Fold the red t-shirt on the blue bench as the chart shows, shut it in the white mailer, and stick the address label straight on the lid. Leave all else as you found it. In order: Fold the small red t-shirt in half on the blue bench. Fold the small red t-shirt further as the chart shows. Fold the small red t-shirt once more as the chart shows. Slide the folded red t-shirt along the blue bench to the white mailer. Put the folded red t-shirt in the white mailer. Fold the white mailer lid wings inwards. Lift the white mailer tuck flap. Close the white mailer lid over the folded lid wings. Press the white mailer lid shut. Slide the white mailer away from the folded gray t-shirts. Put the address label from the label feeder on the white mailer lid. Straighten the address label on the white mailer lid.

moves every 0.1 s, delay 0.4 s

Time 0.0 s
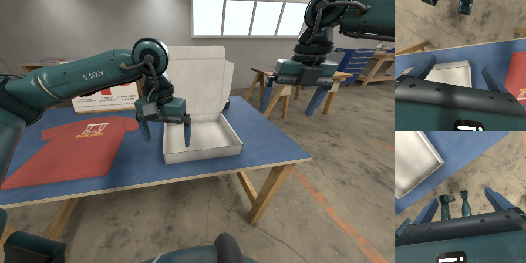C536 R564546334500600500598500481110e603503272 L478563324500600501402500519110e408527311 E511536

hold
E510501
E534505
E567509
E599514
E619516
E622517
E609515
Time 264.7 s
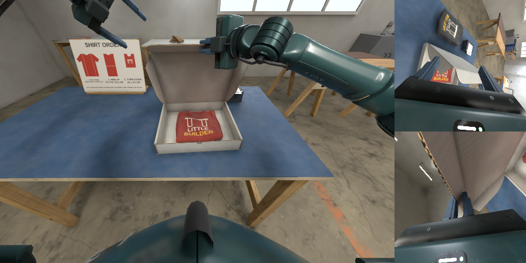C542 R506521373441517579503598481012e602535298 L452512377549562561576435504093e394521292 E500542

R498501507517500501505e494536502
R498501507517500501500e483556503
R499502508516500502505e472572500
R501502510516500502500e465571496
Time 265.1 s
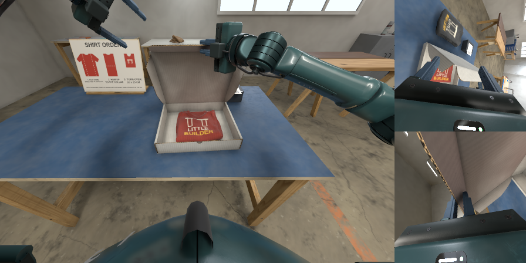C542 R506521375441505581501600495014e602540298 L452511377549562561576435504093e394521292 E500542

R502503510517501502505e465558493
R501503510516501502500e470542493
R500503510516501502500e475530494
R499503511516500502500e479520496
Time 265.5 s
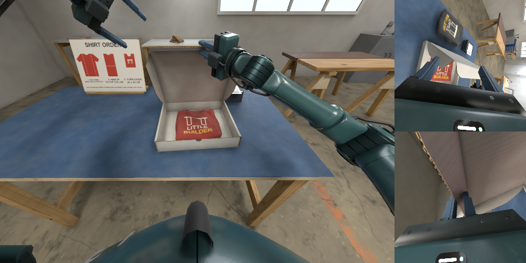C542 R505522378441486579500599517016e596561299 L452512377549562561576435505093e394521292 E500542

R499503511515500501500e483513498
R499503510515500501500
R499502510515500502500
R498502510515500502500
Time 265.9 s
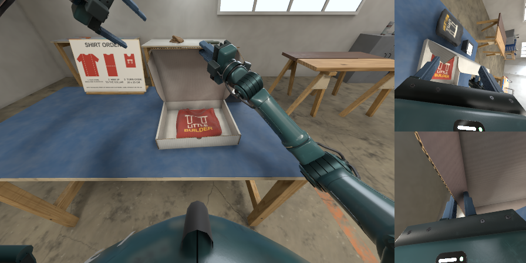C542 R505523382442467574498592540017e583579297 L452511377549562561576435505093e394521292 E500542

R499502509514500501500
R499502508512500501500e494490508
R499501507510501501500e496489507
R500500506508501501500
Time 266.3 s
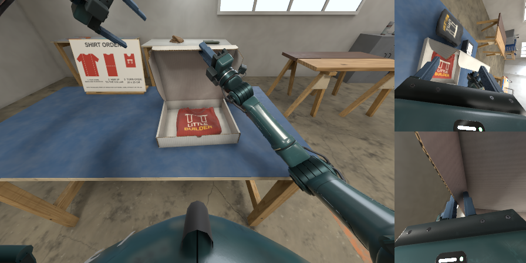C542 R505524386442450564496580559016e578582297 L452511377549562561576435505093e394521292 E500542

hold
hold
hold
hold
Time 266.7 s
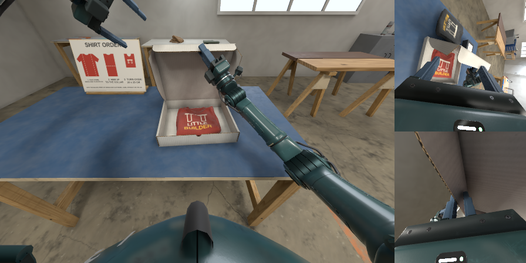C542 R504525390443438555495569573016e575579300 L452511377549562561576435504093e394521292 E500542

hold
R500499499
hold
R500499499
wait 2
R500500501
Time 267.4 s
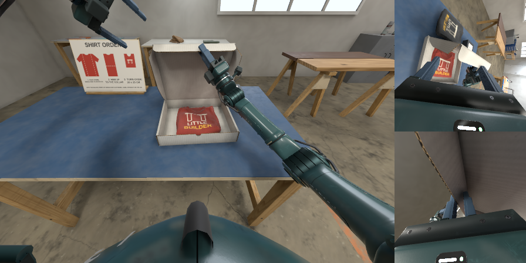C542 R504525391444437553495566575016e574578300 L452512377549562561576435505093e394521292 E500542

R499501502
R499502503e501494503
R499504504
R500505506501500500500
R500507506501500500505
R500507507500500499505e500494503
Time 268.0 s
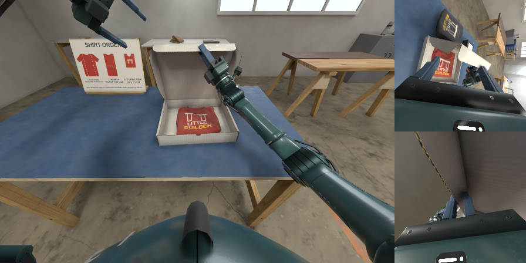C542 R504525391444437553495566575016e574578300 L452512377549562561576435505093e394521292 E500542

R500507507499500499505e502493503
R500507506499500500505e501494503
R500507505499500500505e501496502
R500505503500500500505
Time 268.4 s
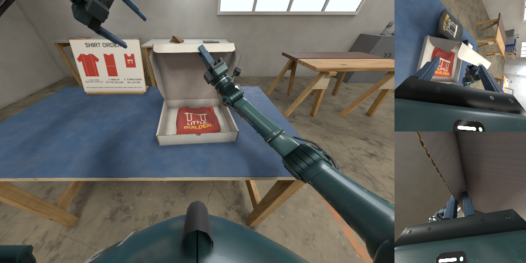C542 R504526393444435552495565576014e574576302 L452511377549562561576435504093e394521292 E500542

R500504502500500499505
R500503501499500499505
R500502501499500500505
R501502501500500500505
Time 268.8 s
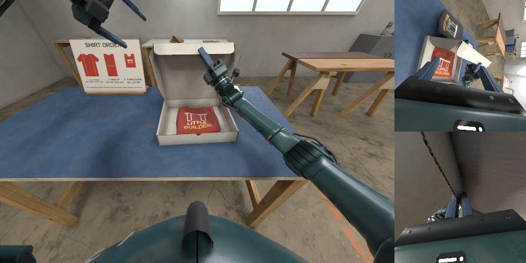C542 R504527395444436552495565576008e574573303 L452511377549562561576435504093e394521292 E500542

R501501501501500500505
R500501501501500500505
R500500500
R500500500500500500500
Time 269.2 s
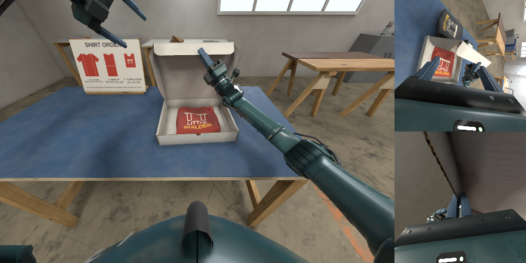C542 R504528395443436552495566575006e574573303 L452511377549562561576435504093e394521292 E500542

R500500500500500500505
R500499500497500500500
R500498499493500500509
R500497499490500499500
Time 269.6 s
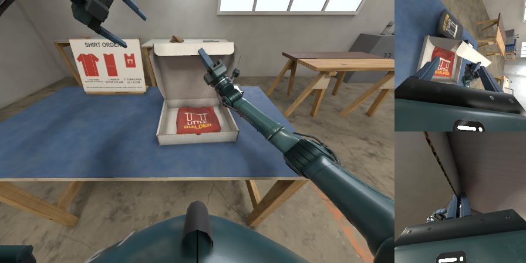C542 R504528395443436552495566575005e574573303 L452511377549562561576435504093e394521292 E500542

R500496499487499499510
R500495499485499499504
R500495499483499499506
R499497501482499499500
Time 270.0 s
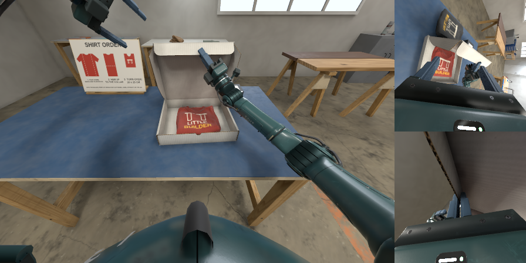C542 R504528395443440556495570571005e576573302 L452511377549562561576435504093e394521292 E500542

R499498502482499498500
R499498502482500498500
R500497501481500498506e484503502
R500497501481500498500
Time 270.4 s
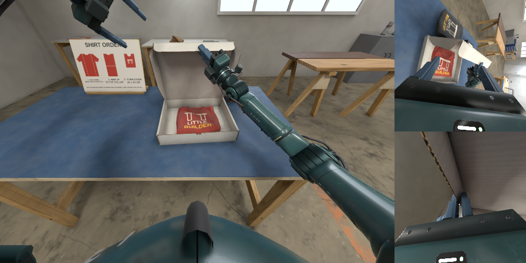C542 R504526395442454567496584554011e578575301 L452511377549562561576435504093e394521292 E500542

R502495499481500498505
R507493491482500499500
R514490482482500499506
R521489475482501499500
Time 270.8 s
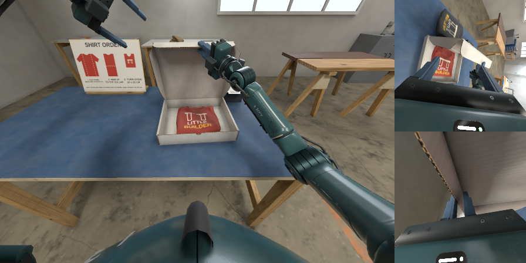C542 R504524395441476577498596529018e574577301 L452511377549562561576435504093e394521292 E500542

R525490474482501500504
R523492483484502504500
R518495495486504509503
R515496501486506511500
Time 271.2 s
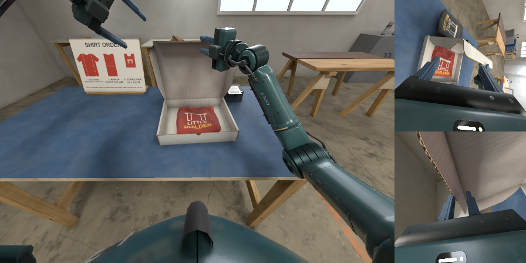C542 R507521391440499580499600501029e574573303 L452512377549562561576435505093e394521292 E500542

R515496501486507512504
R515496500487507512500
R515496500487506511504
R514496501487506511500
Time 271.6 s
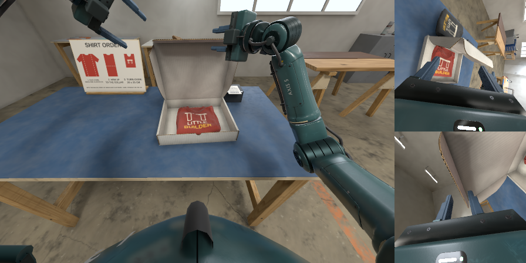C542 R516518384443514581492597478036e579568304 L452512377549562561576435504093e394521292 E500542

R514497501487506512503
R514498500487507512500
R514497500487507511504e495495503
R513497500487506511500
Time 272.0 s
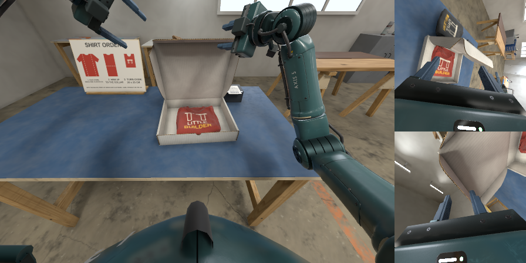C542 R523516384448521583473588461044e578566305 L452512377549562561576435505093e394521292 E500542

R512498500487506512504
R512498500487506511500
R512498500487507511503
R511498500487507511500
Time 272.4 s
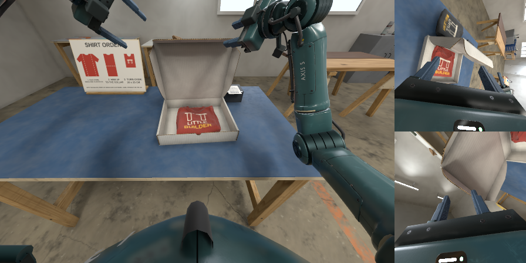C542 R529515384452528583454573449051e577564306 L452512377549562561576435504093e394521292 E500542

R511498500487506512504
R510499499487506512500
R510499499487506511504
R509498500487507511500
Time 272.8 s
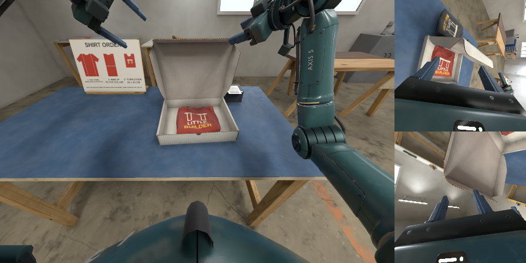C542 R534514384454536581438552442058e575560307 L452511377549562561576435504093e394521292 E500542

R509498500487507511503
R508499499487506511500
R508500499487506511504e504489501
R507499500487507512500e504491500
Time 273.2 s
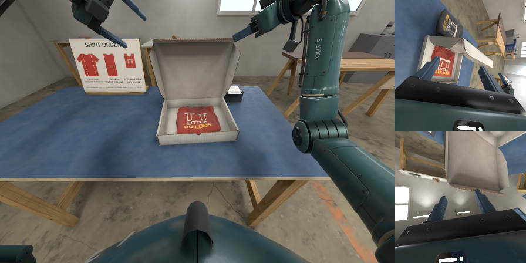C542 R539513384454543578425529440066e575556308 L452511377549562561576435504093e394521292 E500542

R507499499487507512504e505490500
R506499499487506511500e505489500
R506499499487506511503e505489500
R505499500488506511500e503491500
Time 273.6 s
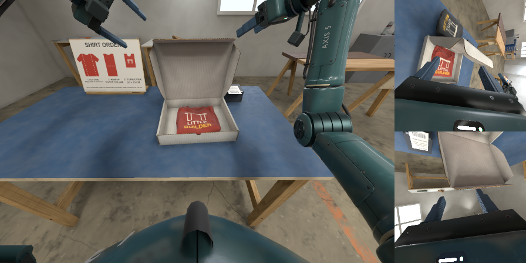C542 R542513384454550573417504445073e575551309 L452511377549562561576435504093e394521292 E500542

R504500500488506512504e502493500
R503500499487506512500e502492500
R503500499487506511504
R502500499487507511500
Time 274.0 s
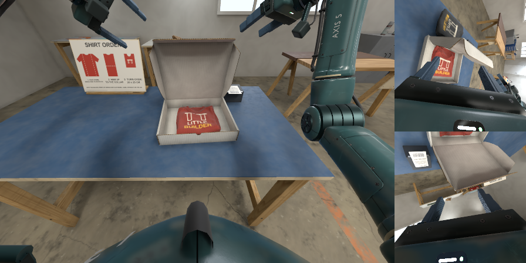C542 R545512383451556567413479455080e577547309 L452511377549562561576435505093e394521292 E500542

R501499499487506512500e503491500
R501500499488506511500
R501500500489505509504
R500500500492504507500
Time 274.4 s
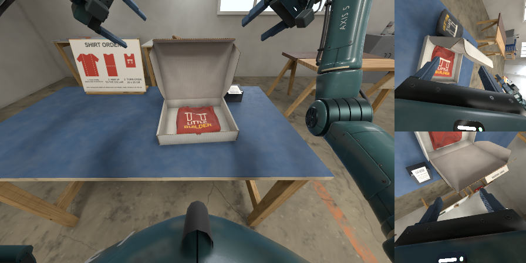C542 R547512383447559561415456469088e577543309 L452511377549562561576435504093e394521292 E500542

R499499500494503505500
R500500500497502503500
hold
R500501500500500500500
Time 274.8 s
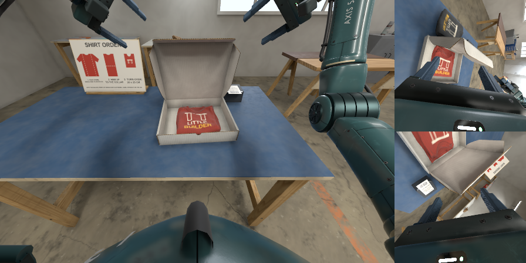C542 R547512383443561555422439486092e578540309 L452511377549562561576435504093e394521292 E500542

hold
hold
R500500500
R500501502500499501500 L500501502501500500500
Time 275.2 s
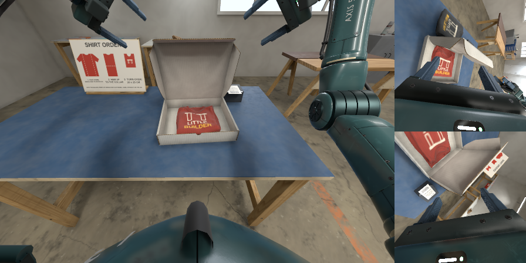C542 R547512383441560554425434492092e577540309 L452511377549562561576435504093e394521292 E500542

R499504505501499502500 L500503505502501499500
R498507510503498503500 L501507509503502497500
R498509513503497504500 L502509513504503496500
R497510515504496504500 L502510515505504496500
R495512516505495505500 L504511515506505495500
R494512516505495506500 L505511516506505494500
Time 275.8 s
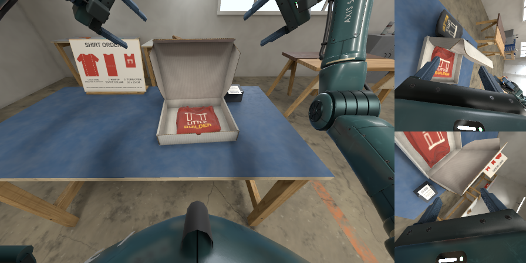C542 R547513384440559554426433491092e577540310 L452512378550561562576435503093e394522292 E500542

R494511516504495506500 L505511517506505494500
R493509514504496505500 L506509515506505495500
R492509513504496505500 L506509514505504496500
R490509512504497504497 L508508514504502496497
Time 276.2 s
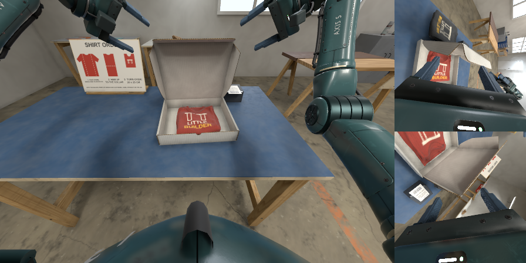C542 R545517390433552553431430482092e576543310 L453516384557553562571430494093e394527293 E500542

R489509511 L510508513502501498500
R488507508 L510507510501500500496
R489504506 L510505507500500500500
R493502503 L506503504
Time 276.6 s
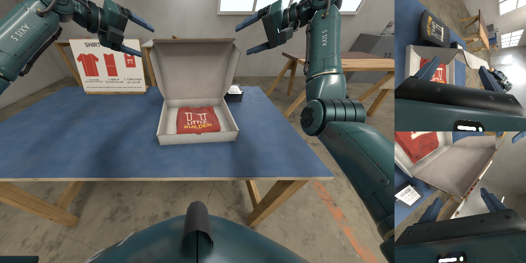C542 R542522396426543551438426473092e575545310 L455520391565544562565426483093e396533296 E500542

R497502502 L503501502
hold
R500500500 L500500500
hold
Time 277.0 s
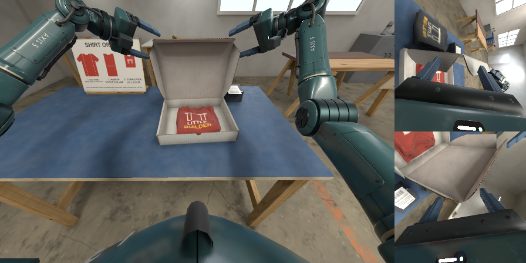C542 R538525400424541551440425471089e572545311 L460523395567541562564425481089e400535299 E500542

hold
R499501498500499500497 L501501498500501501497
R497503496500498499495 L502503496501502501495
R495504493501497499500 L503504493501503501500
R494506491501496499495 L504505492501504501496
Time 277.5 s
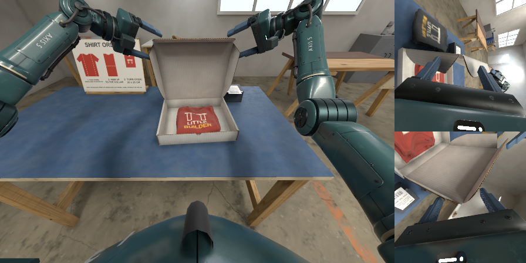C542 R537525400425541551440425471089e572545311 L460524396567541562564425481089e400535299 E500542

R494507490501496499500 L505506491501504501500
R494507489501495498497 L505507490501504502496
R495508489501495498500 L504508489501505502500
R496509489501495498497 L504508489501506502500
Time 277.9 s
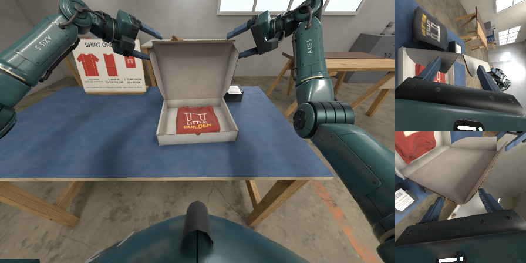C542 R536526398424542549440426469081e572546311 L461525394568542560564427479081e399535299 E500542

R497509489500494498500 L504508489500506502497
R498509489500494497497e498506499 L503508489500506503495
R498509488501494496500 L503509489500506503500
R498509488500494497497 L503509488500506503497
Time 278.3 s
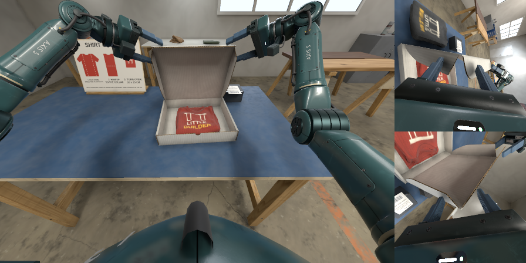C542 R534529393422543545440429464075e572551310 L463528389570543557565429473076e397537298 E500542

R498509488500493497500 L503509488500506503500
R499509488500493497497 L503509489500506503497
R499509489501494497500 L502509489500506503500
R499510489501494496497 L503510489500506504500
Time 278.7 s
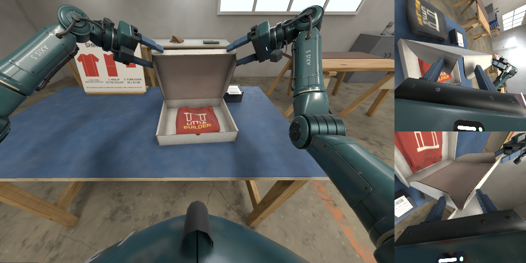C542 R534533388420546539440432458069e572555309 L464531384573546551565432467070e395539296 E500542

R499510489501494496500 L503510489500506505500
R498511489501495495500 L503511490500505505500
R498511489501495495500 L503511490501505505500
R498512490501494495500 L503512490501506505497
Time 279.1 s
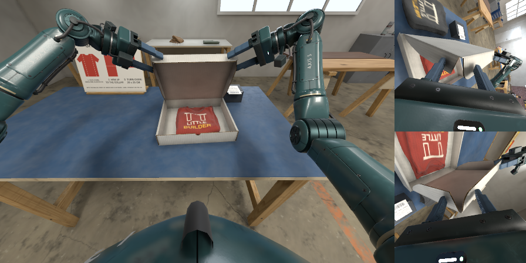C542 R534536383419549532441435452066e573557309 L464535379575549545566435462067e394540295 E500542

R499512491502494495500e507505497 L503512490500506505500
R499512490502494495497e509505497 L503512491500506505500
R499511490501494495508e509503497 L503512491501505505500
R499511490501494495500e508503497 L503512490501505505497
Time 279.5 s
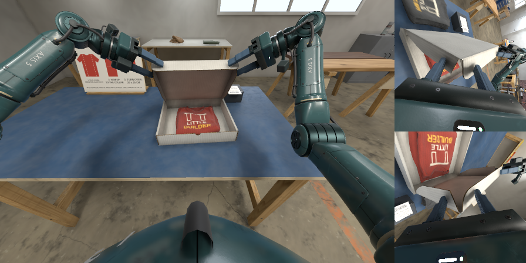C542 R534540378421555528440440447065e575560308 L465539375573555540568441456067e392541294 E500542

R499511491502495495500e508504496 L502512490500506505500
R499511491502495495500e508504496 L502512491500506506500
R500511492501495496500e507503497 L502511492501505505500
R500510492501495496500e508502497 L502511493501504504500
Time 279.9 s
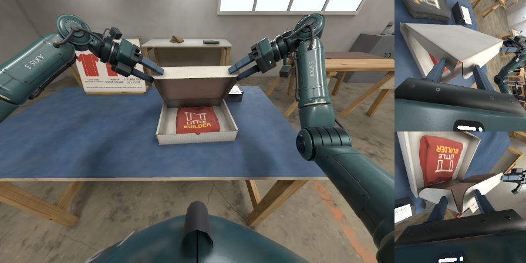C542 R535545374424561523439447441063e579562306 L465543370571560536569447451064e391541293 E500542

R499508494501496497500e508501497 L502509494500504503500
R499506496501497498500e508500497 L502507496500503503500
R498504498 L502504498
R498501500500499500500
